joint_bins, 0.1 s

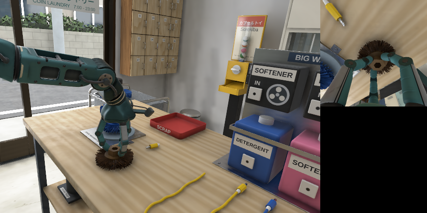R joints 1 12 68 17 -43 154, 506 11 41, 0 0 -100, -96 -28 0, 31, tips 0 -12 153, 26 15 153, -26 15 153. Torso joints 842. Base. Camera 182 -497 366, 66 69 -30, 73 -68 7

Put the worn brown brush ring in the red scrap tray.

128 128 128 128 128 128 22 128 134 124 120 124 123 136 124 122 128 128 128 128
